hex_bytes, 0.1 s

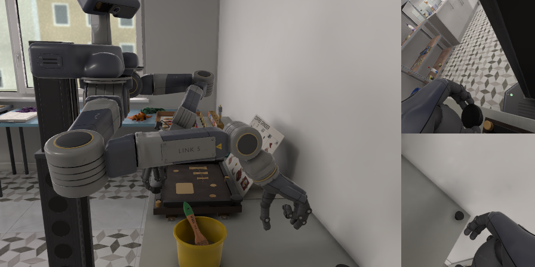R 192 373 612, 1 100 0, 98 -1 21, 53, tips 15 13 124, 23 81 125, 6 80 125, -10 40 66, -22 39 60. L -138 427 921, 0 100 0, 67 0 74, 36, tips 15 -21 124, 24 -71 126, 6 -72 125, -10 -43 56, -22 -42 51. Base. Camera 555, 1 26 96, 100 -2 0

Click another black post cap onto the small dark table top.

80080080080080080072680080080080080080080080080080080080080080080080B81E85E800800800C7C800800800800800800800800800800800800800800800800800800
